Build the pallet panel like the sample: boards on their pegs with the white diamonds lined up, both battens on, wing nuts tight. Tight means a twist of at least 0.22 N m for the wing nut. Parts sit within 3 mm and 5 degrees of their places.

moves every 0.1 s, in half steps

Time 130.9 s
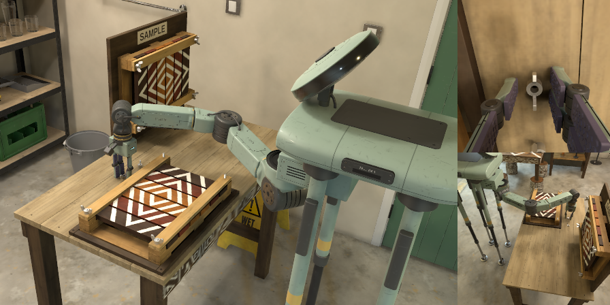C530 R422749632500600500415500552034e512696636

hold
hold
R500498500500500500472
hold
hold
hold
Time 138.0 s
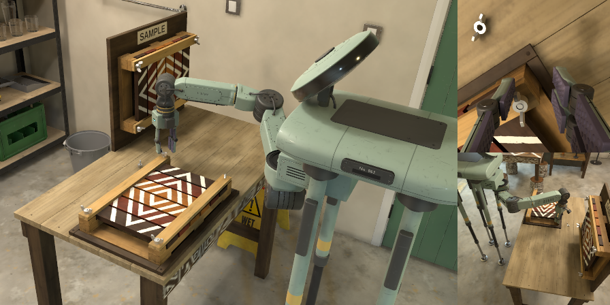C530 R458729652500600500585500552041e547677643

R540498531502486501500
R545500506500486500500
R542500480500486500500
R533500464500486500500
R523500458500484500500e522504502
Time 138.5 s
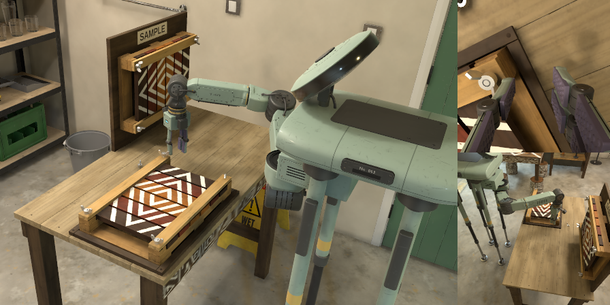C530 R468729650499600500578500563040e557678643

R497500459500484500500
R471500462498486499500
R454500475498486499500
R447500495500484500500
R449500516500484500500
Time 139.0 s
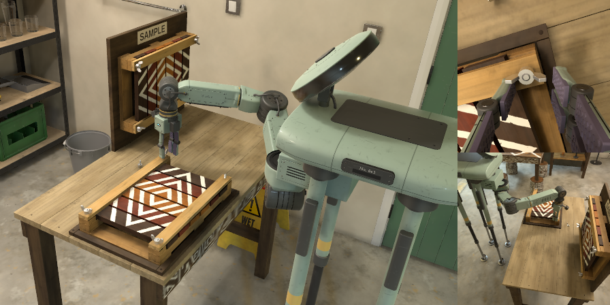C530 R459729644500600500568500573040e550678643

R457500533500486500500
R476500544500486500500
R501500549502484501500
R523500548502484501500
R537500536500486500500
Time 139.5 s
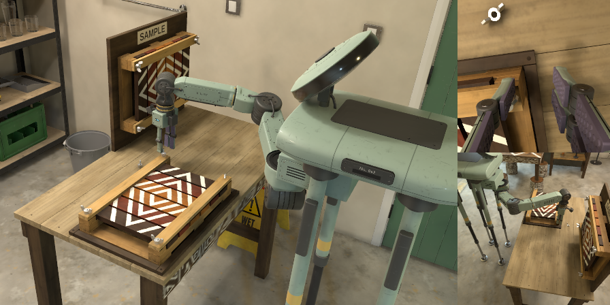C530 R458729655500600500557500582040e546681644

R543500514500486500500
R540500487500486500500
R535500467500486500500
R524500459500484500500
R500500453500484500500
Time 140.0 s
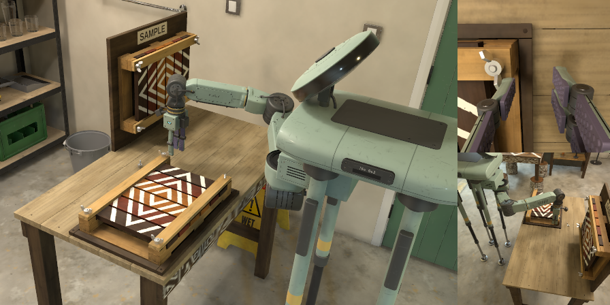C530 R467729650499600500545500589040e556681644

R478500455500484500500
R459500471498484499500
R447500495498484499500
R445500514500486500500
R451500524502486501500
